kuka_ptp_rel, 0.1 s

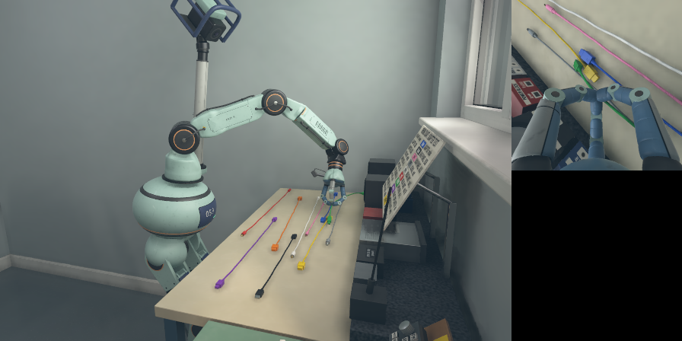R joints -28 58 68 144 -70 139, 536 160 48, 0 -57 -82, 1 82 -57, 0, tips 0 -6 135, 6 3 134, -7 3 134. Torso joints 286. Base. Camera 692 -1206 487, -32 92 -21, 95 32 -3

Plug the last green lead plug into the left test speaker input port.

PTP_REL {A1 -0.02, A2 -0.15, A3 -0.01, A4 0.04, A5 -0.14, A6 -0.09}
